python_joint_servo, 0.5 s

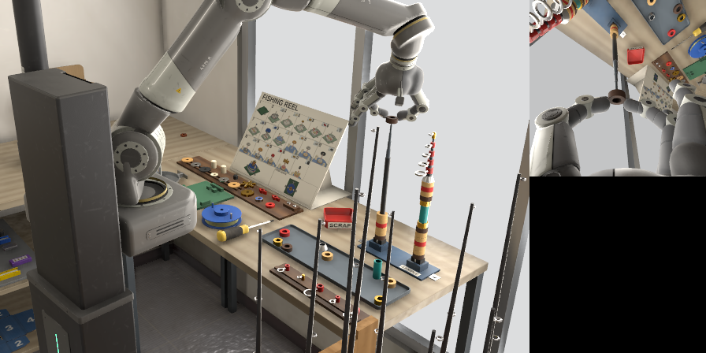R joints 41 30 17 80 -140 -74 42, 683 -214 385, 34 30 -89, -57 82 6, 21, tips 0 -24 158, 30 94 176, 0 20 160, -30 95 176. Torso joints 795. Base. Camera -603 -1043 856, 65 65 -39, 71 -70 1
arm.servo_j([0.712, 0.521, 0.290, 1.391, -2.448, -1.288, 0.737])
arm.gripper.move(0.021)
arm.move_thumb(0.000, -0.024, 0.158)
arm.move_index(0.030, 0.094, 0.176)
arm.move_middle(0.000, 0.020, 0.160)
arm.move_ring(-0.030, 0.095, 0.176)
torso.move(0.795)
base.move(0.000, 0.000, 0.000)

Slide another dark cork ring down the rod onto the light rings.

arm.servo_j([0.715, 0.583, 0.288, 1.493, -2.488, -1.104, 0.606])
arm.gripper.move(0.006)
arm.move_thumb(0.000, -0.020, 0.155)
arm.move_middle(0.000, 0.012, 0.156)
